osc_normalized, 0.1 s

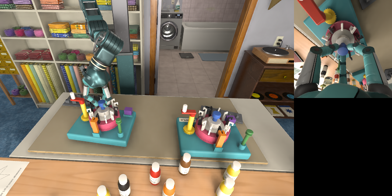R -33 555 155, 0 0 -100, -97 -25 0, 25, tips 0 -21 152, 18 10 152, -18 10 151. Base. Camera -168 1089 559, -8 -80 -59, -100 10 0

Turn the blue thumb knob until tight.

[0.003, 0.001, -0.001, -0.001, -0.002, -0.005, 0.86, 0.000, -0.017, 0.012, 0.015, 0.006, 0.009, -0.023, 0.011, 0.017, 0.000, 0.000, 0.000]
